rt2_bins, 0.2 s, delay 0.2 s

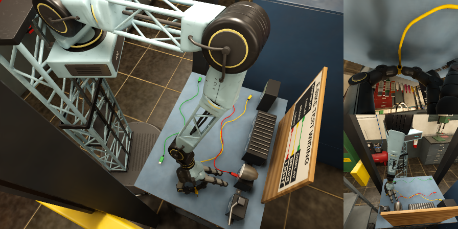R 457 -386 37, 23 -38 -90, 94 32 11, 6, tips 0 -19 157, 30 126 156, 0 11 159, -30 126 156. Base. Camera 409 -576 1038, -7 50 -86, 100 4 -5

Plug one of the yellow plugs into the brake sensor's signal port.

0 141 122 129 126 125 169 255 128 128 128 128 128 128 128 128 128 128 128 128 128 128 128
